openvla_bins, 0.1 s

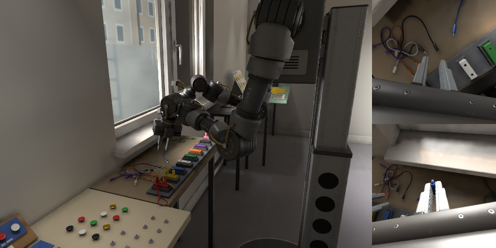R -78 -39 1234, -66 71 23, 2 -30 95, 8. L -96 100 1086, -21 87 45, 95 7 31, 22. Base. Camera 1235, -2 -96 -27

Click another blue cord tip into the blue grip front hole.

128 128 128 128 128 128 0 128 128 128 128 128 128 51 128 128 128
